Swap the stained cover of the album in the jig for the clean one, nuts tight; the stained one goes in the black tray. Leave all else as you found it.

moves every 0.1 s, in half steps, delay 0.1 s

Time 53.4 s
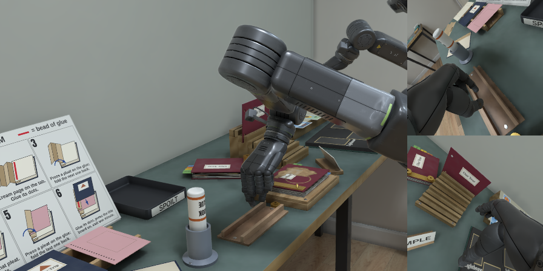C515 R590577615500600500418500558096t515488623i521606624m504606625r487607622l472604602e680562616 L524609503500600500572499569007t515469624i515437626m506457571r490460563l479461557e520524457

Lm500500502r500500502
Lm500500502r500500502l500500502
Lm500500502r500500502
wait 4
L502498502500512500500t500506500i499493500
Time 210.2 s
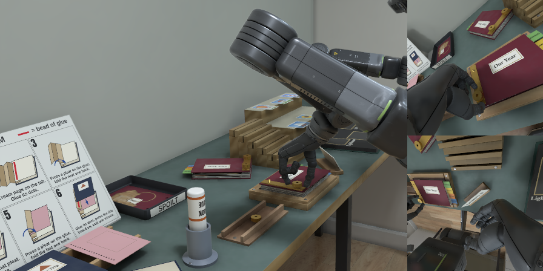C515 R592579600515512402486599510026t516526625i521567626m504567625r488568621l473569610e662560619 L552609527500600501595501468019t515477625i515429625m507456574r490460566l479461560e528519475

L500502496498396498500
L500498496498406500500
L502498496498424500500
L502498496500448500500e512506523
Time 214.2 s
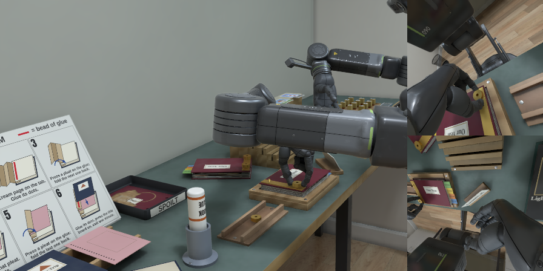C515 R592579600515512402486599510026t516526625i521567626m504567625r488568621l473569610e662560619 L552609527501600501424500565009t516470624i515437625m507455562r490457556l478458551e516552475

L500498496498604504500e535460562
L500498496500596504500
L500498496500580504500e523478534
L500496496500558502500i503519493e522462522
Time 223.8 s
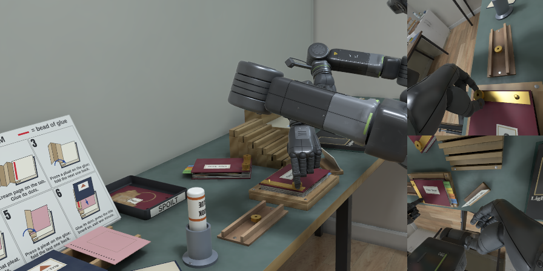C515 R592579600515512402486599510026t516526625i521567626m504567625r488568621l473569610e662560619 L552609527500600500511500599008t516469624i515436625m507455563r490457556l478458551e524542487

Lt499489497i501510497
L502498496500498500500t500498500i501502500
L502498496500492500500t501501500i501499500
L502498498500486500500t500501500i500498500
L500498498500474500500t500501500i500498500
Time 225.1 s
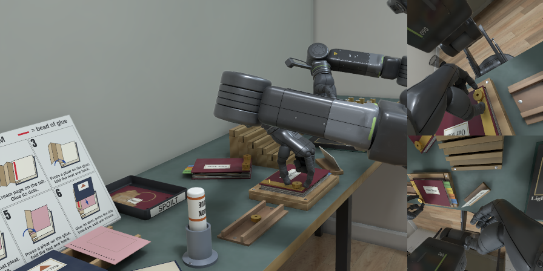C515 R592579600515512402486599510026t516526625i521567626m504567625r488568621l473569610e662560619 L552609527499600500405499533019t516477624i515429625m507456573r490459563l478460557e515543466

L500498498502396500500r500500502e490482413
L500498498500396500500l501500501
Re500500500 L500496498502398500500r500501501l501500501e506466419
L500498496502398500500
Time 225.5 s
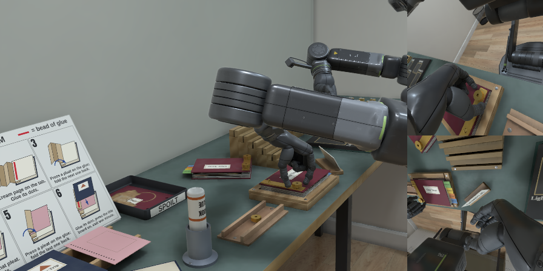C515 R592579600515512402486599510026t516526625i521567626m504567625r488568621l473569610e662560619 L552609527499600500410499456020t515477624i515429625m507456574r490459565l478460559e514538448

L502498496502400500500l500500501e531422452
L502496498502410500500
L502496500502434500500
L502496500502458500500e540434519
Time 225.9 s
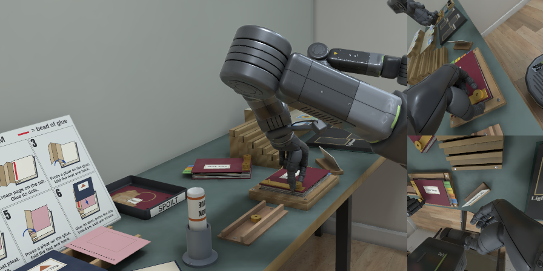C515 R592579600515512402486599510026t516526625i521567626m504567625r488568621l473569610e662560619 L551609527499600500451500413020t515477624i515429625m507456574r490460566l478461559e520524442

L500498500500470500500
L500500498500472500500e545442535
L500498498500474500500e536456527
L502498496500478500500e517480511
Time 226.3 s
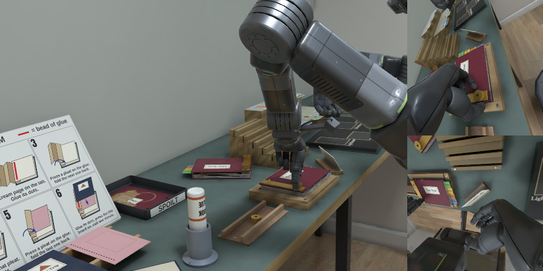C515 R592579600515512402486599510026t516526625i521567626m504567625r488568621l473569610e662560619 L551609527499600500474500403020t515477624i515429625m507456574r490460566l478460559e531508449

L502498496500484500500t499497500i500503500e502496502
L500498498t499496500i500504500
L498498500502502500500i500504500e498502500
L500498500500512500500t500497500i500504500e485518491
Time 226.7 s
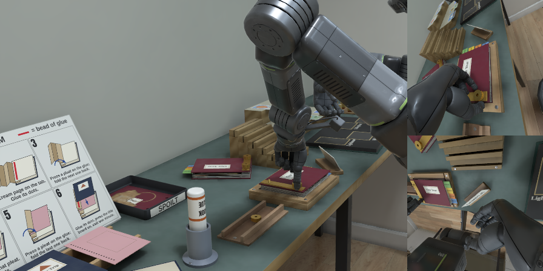C515 R592579600515512402486599510026t516526625i521567626m504567625r488568621l473569610e662560619 L552609527499600500480500402015t515474624i515433625m507456574r490460566l478460559e531507449

L500498500500520500500t500497500i500504500
L502498498500532500500t500497500i500504500
L500500496500546500500i501503499e426628449
L498500498500558500500t502483495i503517494m500500498r500500498l501500499
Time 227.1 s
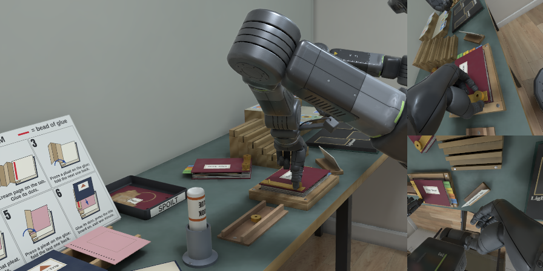C515 R592579600515512402486599510026t516526625i521567626m504567625r488568621l473569610e662560619 L552609527499600500458500409011t515472624i515436625m507456574r490460566l478460559e519526440

Re500498500 L498498498500574500500t503469487i505530486m500500497r500500497l501500497e456618495
Re498506500 L502498498500588500500t504464483i507536481m500500497r500500497
L502498498500594500500i506536480m500500497r500500497l501500497
L504498498500594500500t503465483i506537480m500500497r500500497
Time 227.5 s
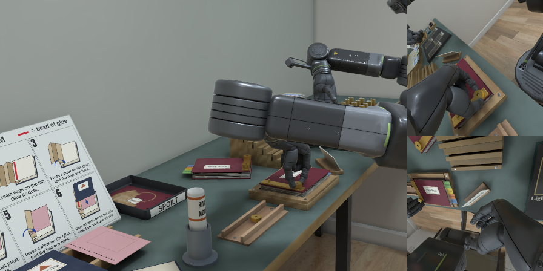C515 R592579600515512402486599510026t516526625i521567626m504567625r488568621l473569610e662560619 L551609527500600500413499450007t517469623i516437625m507456570r490460562l479460556e512546444

L502498498500594500500t502466484i506535482m500500497r500500497l500500498e498526576
L502498496500596500500t501469487i506532485m500500497r500499497l500500498
L502498498500594502500t500473489i505528488m500500497l500499498e510510585
L502498498500594502500t500477491i504525490m500500497r500499497l500499498
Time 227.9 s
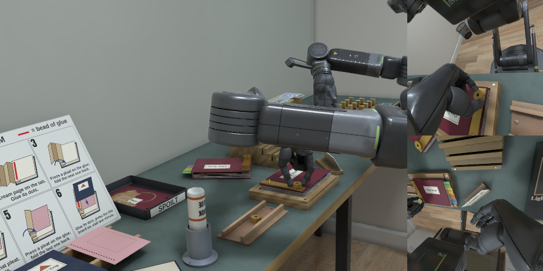C515 R592579600515512402486599510026t516526625i521567626m504567625r488568621l473569610e662560619 L552609527500600500402500517007t517469624i515437625m507456566r490459559l479460553e512550461

L502498496500594502500t499481493i504521492m500500497l500499498e520500581
L500498496498594502500t499483494i499519493r500499498e526486576
L500498494498592502500t503479492i497522490m500499498l500499499e527482568
L500498496500590502500t503477492i502523490r500498499
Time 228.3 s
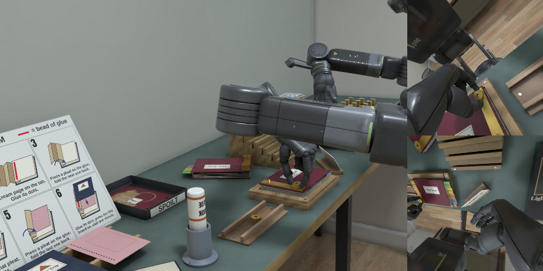C515 R592579600515512402486599510026t516526625i521567626m504567625r488568621l473569610e662560619 L552609527500600500436500577008t516470624i515438625m507456563r490459556l478459551e517549477

L500498498500586502500t501478492i504522491e524492548
L502498498500580500500e527474544
L502496496500568500500t498478492e524466532
L500496496500554502500
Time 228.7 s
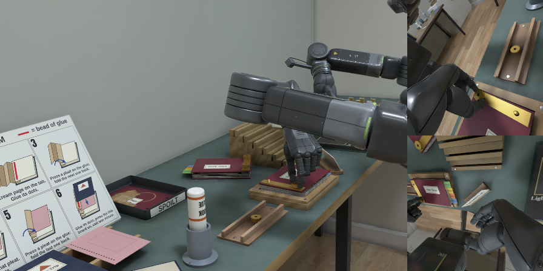C515 R592579600515512402486599510026t516526625i521567626m504567625r488568621l473569610e662560619 L552609527500600500490500600009t519470624i515438625m507455562r490457556l478458551e522545485

L500498498500540502500
L500498498500526500500
L502496498500514500500t497479492
hold
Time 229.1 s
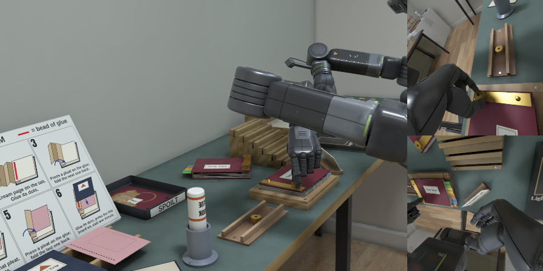C515 R592579600515512402486599510026t516526625i521567626m504567625r488568621l473569610e662560619 L552609527500600500512500599009t519470624i515438625m507455562r490457556l478458551e523544487

hold
Lt496481494i503520493
Lt498491498i502509498
Lt500501500i500500499
Lt500501500i500499500
Lt500502500i500499500
Lt499502500i500499500
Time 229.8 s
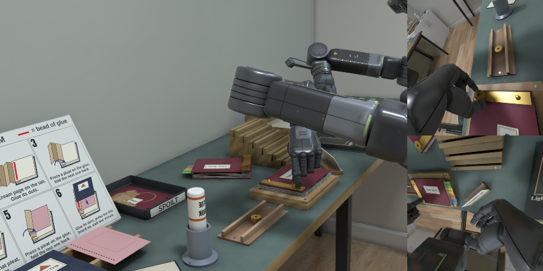C515 R592579600515512402486599510026t516526625i521567626m504567625r488568621l473569610e662560619 L552609527499600500512500599012t519472624i515435625m507455562r490457556l478458551e523544487

L500498496t499504500i500497500
Lt498504500i500495500m500501505r500502504l501502502
Lt498503500m500502507r500501504l500501503
Lt498502500i500497500m499501508r500502507l500502505
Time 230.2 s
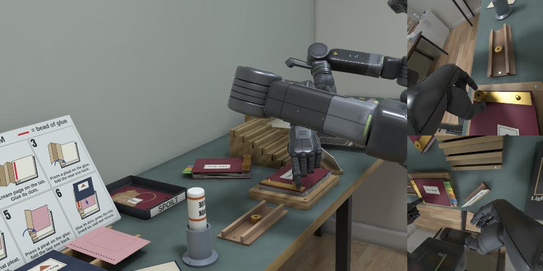C515 R592579600515512402486599510026t516526625i521567626m504567625r488568621l473569610e662560619 L552609527499600500512500599018t517476624i515431625m507456567r490459559l478460553e523544487

Lt498501500m499500506l500500504
L500498498m500500502r499500503l500500502
L500496498m500500502r500500502l500500502
L500492496500488500500m500500502r500500502e500492496
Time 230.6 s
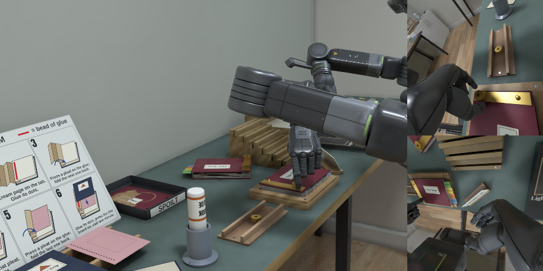C515 R592579600515512402486599510026t516526625i521567626m504567625r488568621l473569610e662560619 L552609527499600500512500599019t516477624i515429625m506457572r490459564l478460557e523544487

L498486494500470500500e497490490
L496476494500448500500r500500501l501500501e490492479
L493468492502428500500r500500501e486490467
L491472489502418498500l501500501e478492451
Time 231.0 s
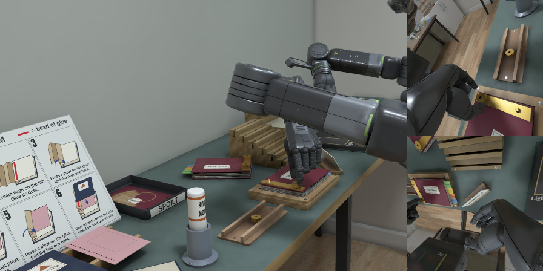C515 R592579600515512402486599510026t516526625i521567626m504567625r488568621l473569610e662560619 L551604526499600500475500597019t515477624i515429625m506457574r490460566l479460559e521542482

L487480485500414498500e476496442
L485492483500410498500e475500438
L485496483500412500500e477500430
L483498481500412500500e478500417
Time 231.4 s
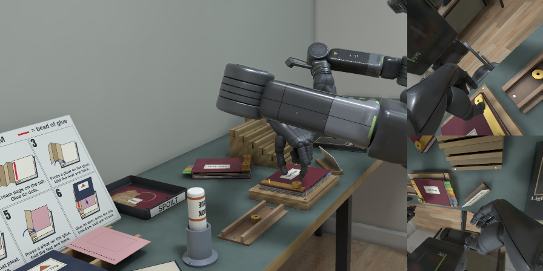C515 R592579600515512402486599510026t516526625i521567626m504567625r488568621l473569610e662560619 L548602523500600500420500560019t515477624i515429625m506457574r490460566l479460559e516541468

L483498481502414500500e482502415
L483498481502412500500e487498407
L485498481500414500500e493498408
L483498483500414500500e499496408
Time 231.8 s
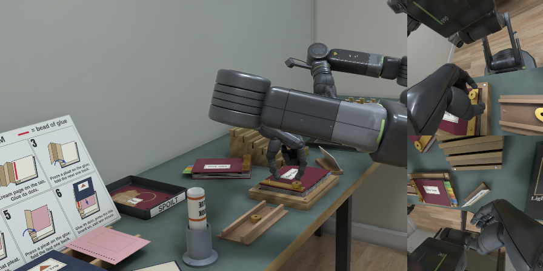C515 R592579600515512402486599510026t516526625i521567626m504567625r488568621l473569610e662560619 L544602520499600500400499499019t515477624i515429625m506457574r490460566l479460559e513540448

L483498483500412500500e507492407
L483498481502412500500e515486409
L485498481502412500500e522480412
L485500483500412500500
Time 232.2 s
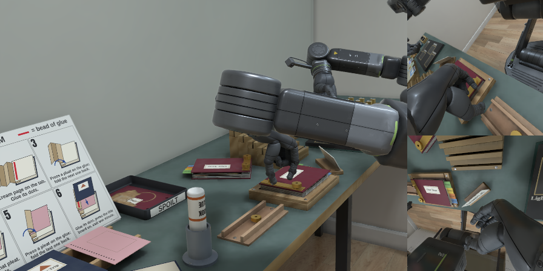C515 R592579600515512402486599510026t516526625i521567626m504567625r488568621l473569610e662560619 L540602517499600500418499443019t515477624i515429625m506457574r490460566l479460559e515538433

L483498485500414500500e523490432
L485498485502416500500e526484442
L487500485502422500500e529466462
L489500487500430500500e526458478
